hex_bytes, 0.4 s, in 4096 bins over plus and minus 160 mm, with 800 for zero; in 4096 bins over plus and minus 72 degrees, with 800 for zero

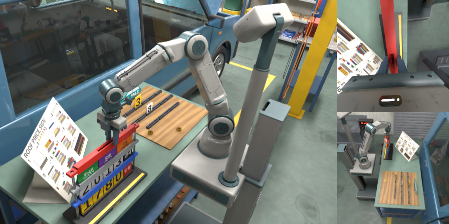R -152 770 900, 0 100 0, 83 0 -55, 23. Base. Camera 1905, 5 56 82, 100 -9 0

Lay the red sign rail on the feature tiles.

7FD8048C0800800800FFF800800800
